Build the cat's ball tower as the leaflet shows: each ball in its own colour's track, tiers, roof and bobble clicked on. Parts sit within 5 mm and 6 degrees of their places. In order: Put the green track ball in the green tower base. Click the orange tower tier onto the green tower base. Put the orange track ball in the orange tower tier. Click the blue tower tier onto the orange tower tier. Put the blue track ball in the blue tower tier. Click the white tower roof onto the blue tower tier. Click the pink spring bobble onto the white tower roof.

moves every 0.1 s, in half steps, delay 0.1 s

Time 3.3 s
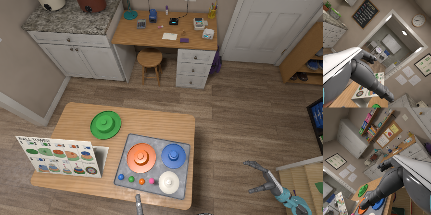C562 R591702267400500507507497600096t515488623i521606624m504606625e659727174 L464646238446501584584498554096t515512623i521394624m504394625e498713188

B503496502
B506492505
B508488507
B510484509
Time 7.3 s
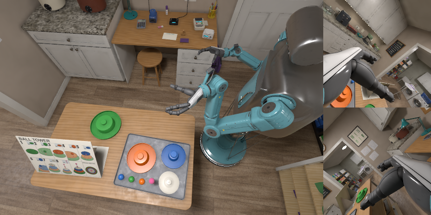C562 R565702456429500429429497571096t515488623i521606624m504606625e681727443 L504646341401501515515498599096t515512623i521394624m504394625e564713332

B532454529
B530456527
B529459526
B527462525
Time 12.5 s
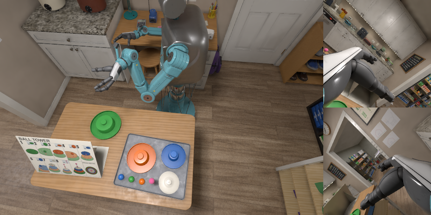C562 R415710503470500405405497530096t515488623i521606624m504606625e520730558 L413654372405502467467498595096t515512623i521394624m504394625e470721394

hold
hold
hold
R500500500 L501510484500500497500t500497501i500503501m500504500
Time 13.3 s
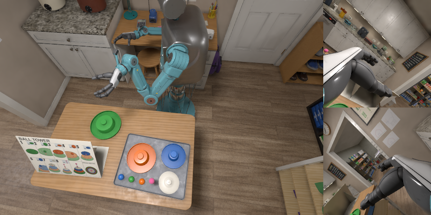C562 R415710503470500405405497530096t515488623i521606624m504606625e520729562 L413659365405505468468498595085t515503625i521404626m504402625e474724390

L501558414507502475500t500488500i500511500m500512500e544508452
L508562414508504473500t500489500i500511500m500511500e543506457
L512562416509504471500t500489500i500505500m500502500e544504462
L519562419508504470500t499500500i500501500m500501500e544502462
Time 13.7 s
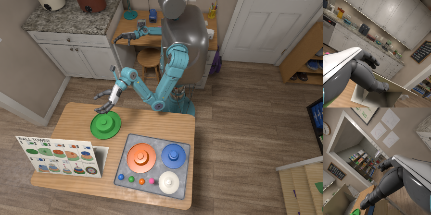C562 R415710502470500405405497530096t515488623i521606624m504606625e520729562 L413674345408525472470500596054t515488624i521419626m504419625e483726381

L527562420508502470500t500499500i500502500m500502500e544500462
L534564423510502469500t501486498i500512498m500508499e544498465
L538562425509504467500t500499500i500502500m500502500
L541562427509504467500
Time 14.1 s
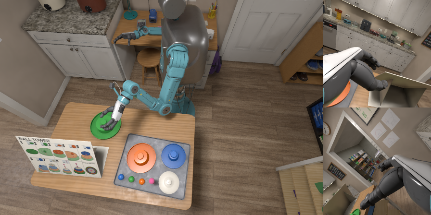C562 R415710502470500405405497530096t515488623i521606624m504606625e520729562 L419688329415547476473500596040t516479624i521426625m504423625e493726373

L545562429510504469500
L547562431508504470500i500498500
L547564431507502471500e545490473
L547564431508502473500
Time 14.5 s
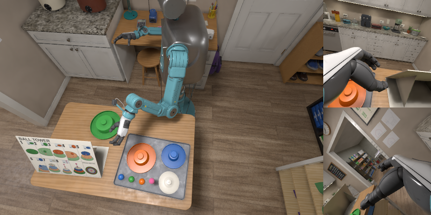C562 R415710502470500405405497530096t515488623i521606624m504606625e520729562 L429702313428567482477501597049t515485625i521422626m504421625e502725367

L547562431507502475500
L541560432507502478500
L536556436505502482500
L526544450502502486500
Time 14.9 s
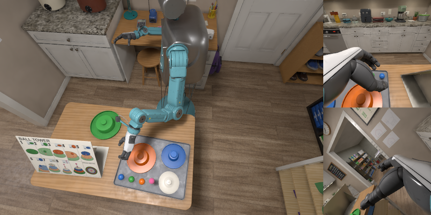C562 R415710502470500405405497530096t515488623i521606624m504606625e520729562 L437714301439578487478500598049t515485625i521422625m504421625e509723362

L517530466
L509514481
hold
hold
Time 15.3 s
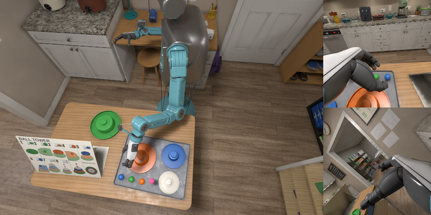C562 R415710502470500405405497530096t515488623i521606624m504606625e520729562 L441721292443582488479500598049t515485625i521422625m504421625e512722361

hold
B502503500
B510512500
B519522500
B522525500
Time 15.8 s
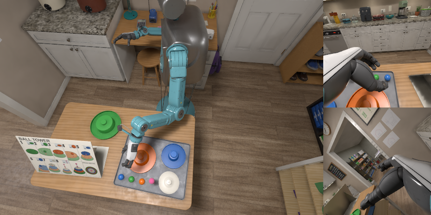C562 R414710501470500405405497530096t515488623i521606624m504606625e518729560 L440720291443581488479500598049t515485625i521422625m504421625e511722359

L495506496502500499500 B517519500
hold
hold
hold
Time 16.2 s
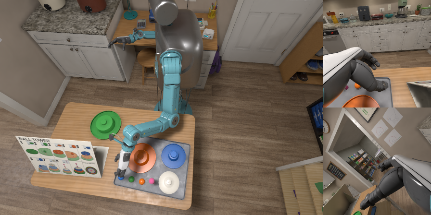C562 R406710491470500405405497530096t515488623i521606624m504606625e511729551 L432722282444582489479499598049t515485625i521422625m504421625e504722350

hold
hold
hold
hold
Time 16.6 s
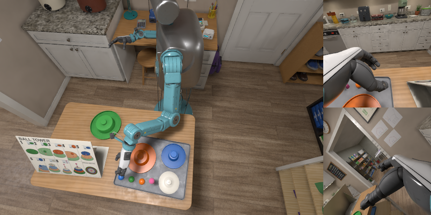C562 R407710492470500405405497530096t515488623i521606624m504606625e512729552 L433721283444582488479500598049t515485625i521422625m504421625e504722351

L514504495
L531512488500498500500
L548522481500496497500
L558534474500492497500
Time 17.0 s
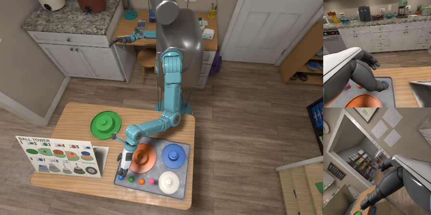C562 R407710493470500405405497530096t515488623i521606624m504606625e512729552 L436722282444582488479500598049t515485625i521422625m504421625e506723352

L561550469502490496500
L559562469501490494500
L544566472501492494500
L527566476499492496500
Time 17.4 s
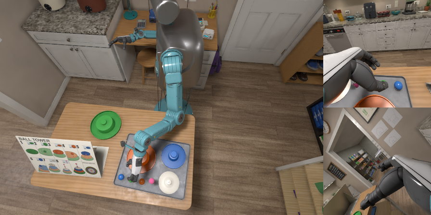C562 R407710493470500405405497530096t515488623i521606624m504606625e512729552 L449732275447584486473499596049t515485625i521422625m504421625e512725355

L510554483e504506509
L499540491499496498500e501502504
L498520497
hold
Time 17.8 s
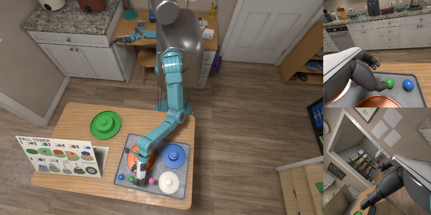C562 R407710493470500405405497530096t515488623i521606624m504606625e512729552 L452744271449585483469500595049t515485625i521422625m504421625e513726357

hold
hold
L494512499t500497500i500502500m500501500
L488526496t501492499i500505499m500502499
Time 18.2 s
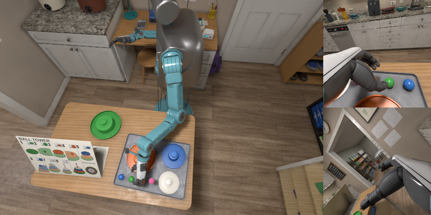C562 R407710493470500405405497530096t515488623i521606624m504606625e512729552 L452745271450585483469501595049t515485625i521422625m504421625e513726357

L482542495t500497500i500502500m500501500
L479552495t500501500i500499500m500501500
L478556493
L481552494
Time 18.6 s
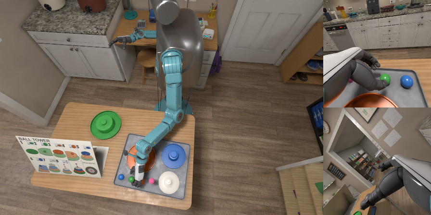C562 R407710493470500405405497530096t515488623i521606624m504606625e512729552 L448754270450585483469500595044t515482624i521424625m504422625e510727358

L485540496
L489528498
L493514497
L499504498
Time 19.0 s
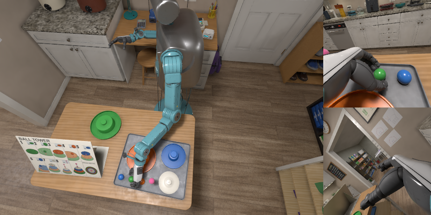C562 R407710493470500405405497530096t515488623i521606624m504606625e512729552 L445762270450585483469500595046t515483624i521423625m504423625e507727359

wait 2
Lt500497500i500502500m500502500
Lt500492500i500508500m500508500
Lt500496500i500506500m500505500
Lt500495499i500503500m500501500
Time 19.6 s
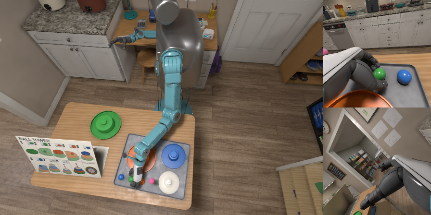C562 R407710493470500405405497530096t515488623i521606624m504606625e512729552 L445762269450585483469500595043t515482624i521424625m504424625e506727359

Lt500499500i500501500m500502500
Lt500497500i500505500m500505500
Lt500502500
Lt500499500i500501500m499500500
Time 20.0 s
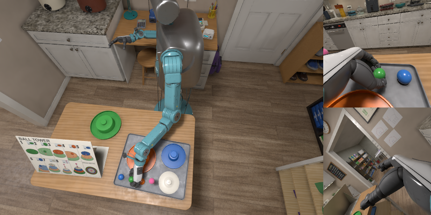C562 R407710493470500405405497530096t515488623i521606624m504606625e512729552 L445762269450585483469500595033t515477624i521430625m504429625e506727359

Lt501490498i500503499m500501499
Lt501483496i500507498m500503499
L500496500t501481495i499510497m501506498
L500480503500502500500t501483496
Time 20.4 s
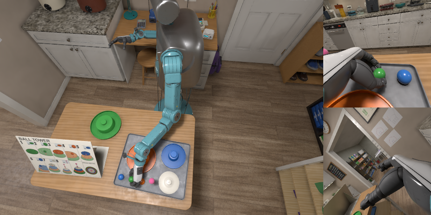C562 R407710493470500405405497530096t515488623i521606624m504606625e512729552 L445762269450585483469500595030t515475624i521431625m504430625e506727359

L496460508500506500500i499511497m500507498
L485442528500512500500
L474434550501518502500e520500501
L465440571502524499500e523504506
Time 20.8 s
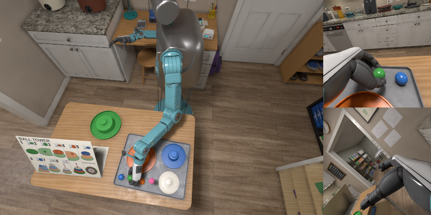C562 R407710493470500405405497530096t515488623i521606624m504606625e512729552 L444754272449585485473501596029t515475624i521432625m504430625e508727359

L458448583502528499500e519506509
L454460591502530499500e516506513
L453466594501534502500
L453474597501536502500
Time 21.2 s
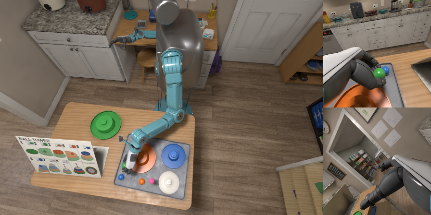C562 R407710493470500405405497530096t515488623i521606624m504606625e512729552 L436743289447585495491500600029t515475624i521432625m504431625e512728360

L451480598500538500500
L450484596502538499500
L449490597503538500500
L450496599501536502500e500502503
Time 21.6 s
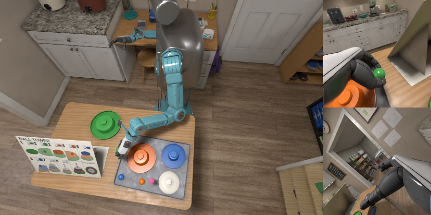C562 R407710493470500405405497530096t515488623i521606624m504606625e512729552 L426738310448585509518501598029t515475624i521432625m504431625e513729363

L451502598500534500500
L453510597500532500500
L452518595503530500500
L456532587503526500500
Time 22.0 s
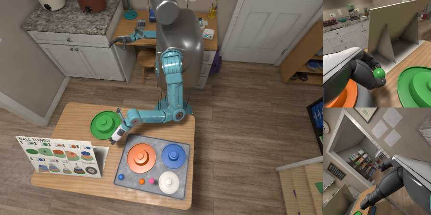C562 R407710493470500405405497530096t515488623i521606624m504606625e512729552 L416739332452585521541501591029t515475624i521432625m504431625e512730364

L461544574500522500500
L475548547500516500500
L489542522501510502500
L497526507
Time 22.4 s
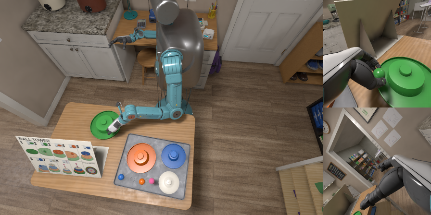C562 R407710493470500405405497530096t515488623i521606624m504606625e512729552 L409747347456585529556500583029t515475624i521432625m504431625e510732369

hold
hold
hold
L500514500
